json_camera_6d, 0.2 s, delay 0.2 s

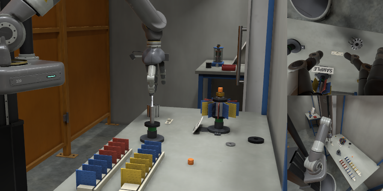R 42 -30 1603, -1 98 19, 17 -18 97, 66, tips 0 -50 176, 30 124 157, 0 39 178, -30 123 158. Base. Camera 1296, 0 -98 -20
{"arm": {"position": [0.042, -0.030, 1.603], "rotation": [-0.986, -0.039, 0.164, 0.168, -0.183, 0.969], "gripper": 0.066, "thumb": [0.000, -0.050, 0.176], "index": [0.030, 0.124, 0.157], "middle": [0.000, 0.039, 0.178], "ring": [-0.030, 0.123, 0.158]}, "base": [0.000, 0.000, 0.000]}

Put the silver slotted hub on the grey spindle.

{"arm": {"position": [0.045, -0.003, 1.690], "rotation": [-0.989, -0.027, 0.144, 0.147, -0.194, 0.970], "gripper": 0.066, "thumb": [0.000, -0.045, 0.176], "index": [0.030, 0.125, 0.157], "middle": [0.000, 0.043, 0.178], "ring": [-0.030, 0.125, 0.156]}, "base": [0.000, 0.000, 0.000]}
